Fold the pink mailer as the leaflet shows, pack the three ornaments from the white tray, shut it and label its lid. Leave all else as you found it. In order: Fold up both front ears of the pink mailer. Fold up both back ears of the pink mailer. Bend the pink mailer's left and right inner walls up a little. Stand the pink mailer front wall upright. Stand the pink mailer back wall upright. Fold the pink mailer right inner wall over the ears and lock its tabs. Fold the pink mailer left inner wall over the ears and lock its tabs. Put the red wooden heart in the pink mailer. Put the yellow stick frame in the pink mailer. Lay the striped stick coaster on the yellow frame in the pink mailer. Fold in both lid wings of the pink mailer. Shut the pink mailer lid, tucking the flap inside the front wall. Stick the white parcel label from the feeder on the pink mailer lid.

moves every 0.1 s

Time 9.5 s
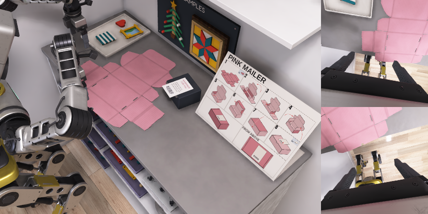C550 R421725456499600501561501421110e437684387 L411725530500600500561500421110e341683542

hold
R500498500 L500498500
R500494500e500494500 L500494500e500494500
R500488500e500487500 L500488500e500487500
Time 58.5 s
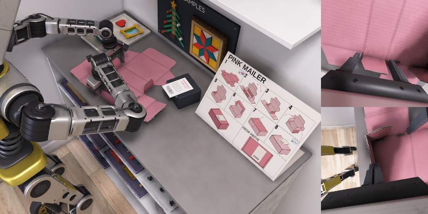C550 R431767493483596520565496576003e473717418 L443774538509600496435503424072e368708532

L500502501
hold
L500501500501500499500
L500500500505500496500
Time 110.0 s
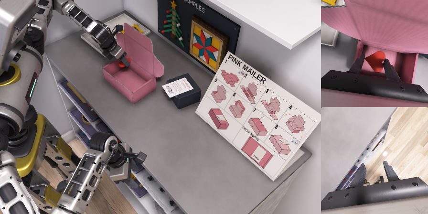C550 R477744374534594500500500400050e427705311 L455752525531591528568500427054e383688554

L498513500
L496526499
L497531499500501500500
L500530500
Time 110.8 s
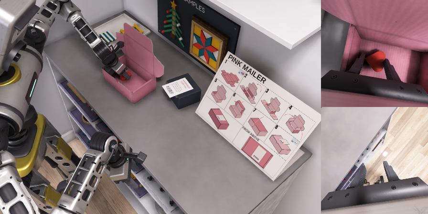C550 R477744374534594500500500400050e427705311 L454774525531591529568500427059e389692553

L499507500500500500509
L500502500
hold
hold
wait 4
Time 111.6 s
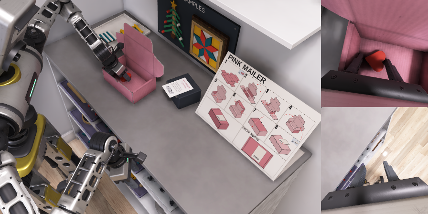C550 R477744374534594500500500400050e427705311 L454775525531591529568500426063e390692553

L500490500
L501477500
L503460497
L503449496500500500505
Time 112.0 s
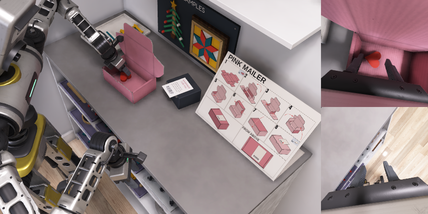C550 R477744374534594500500500400050e427705311 L455765525531591528568500426063e387690554

L491454507499501502500
L476465521498503504507
L465481532497504503500e437486493
L459495537497504502507e432488485
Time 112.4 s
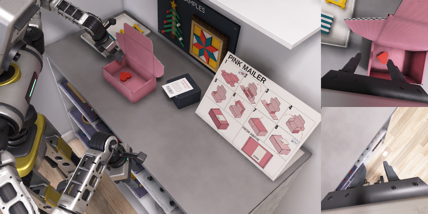C550 R477743374534594500500500400050e427705311 L443749535529593524564500423083e368684552

L457501539499504501500e434486479
L457501541501505501506e442484474
L465501545500504501500e456488476
L476503549499504501504
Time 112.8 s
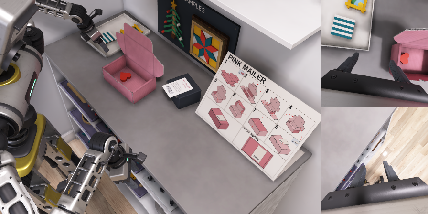C550 R477744374534594500500500400050e427705311 L427750554529593521559500420092e343678542

L498506551499504501500
L518508551500503502500
L529509550
L532509548500501501505
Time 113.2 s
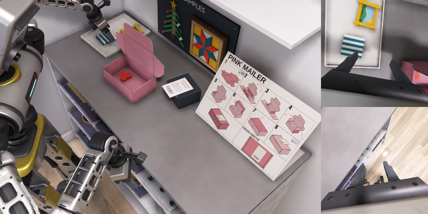C550 R477744374534594500500500400050e427705311 L434754576528594519556500417098e351679546

L533508548500502501500
L534508548500502501500
L532508545
L528508539500501501500
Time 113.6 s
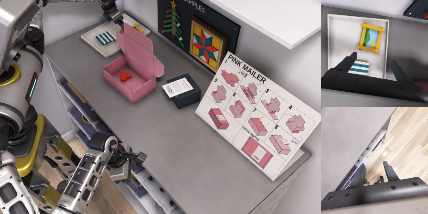C550 R477744374534594500500500400050e427705311 L448757597527595517555500416097e370684553

L519505525
L510502512501501500503
L504500504
hold
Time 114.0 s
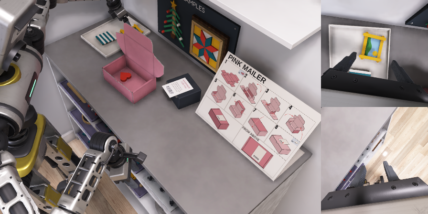C550 R477744374534594500500500400050e427705311 L452758602527595517554500416100e379687554

hold
hold
hold
L506513509500500500494
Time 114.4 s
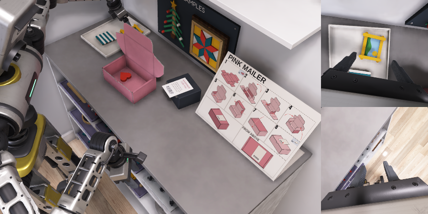C550 R477744374534594500500500400050e427705311 L452759602528595518554500416100e379687554

L511526517500500500493
L512533517
L510531513e535512497
L508524508
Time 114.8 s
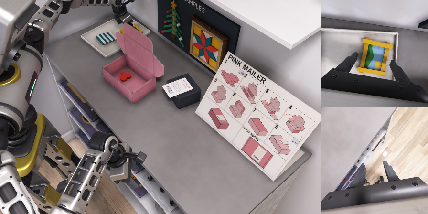C550 R477743374534594500500500400050e427705311 L457772609527595517554500416093e393692553

L506515504
L501508502
hold
L500501500500500500493
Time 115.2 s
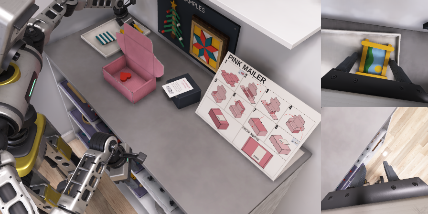C550 R477744374534594500500500400050e427705311 L458775610528594518554500416091e398694552

hold
L500501500500500500493
hold
L500501500500500500493
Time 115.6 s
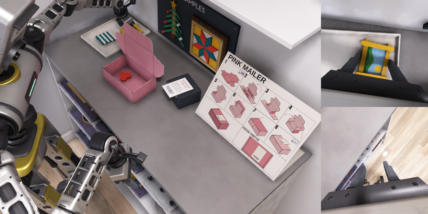C550 R477744374534594500500500400050e427705311 L458775610528594518554500416075e398694552

hold
L500501500500500501493
hold
hold
hold
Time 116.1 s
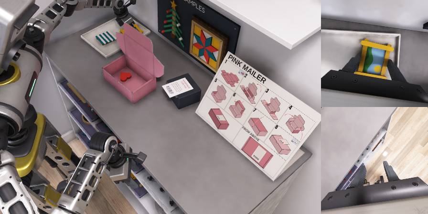C550 R477744374534594500500500400050e427705311 L458775610527595518554500416075e398694552

L500494500
L499485498
L494468492500499500500
L488457482499498499500
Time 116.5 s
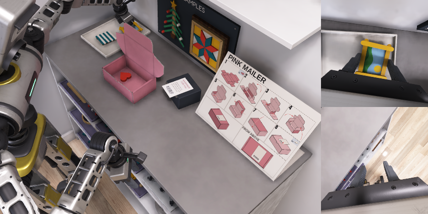C550 R477744374534594500500500400050e427705311 L457768608527595518554501416075e392691553

L480467471499498499500
L475484463500498500500
L471492457500498500500e449493495
L467493452499497500500
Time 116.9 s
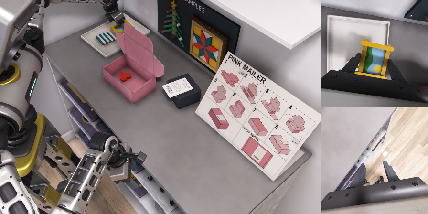C550 R477744374534594500500500400050e427705311 L447758593527594519557501418075e369685553

L465493448499497500500
L464493447499497501500
L465494447499497501500e459491482
L467494447499497500500e462492480
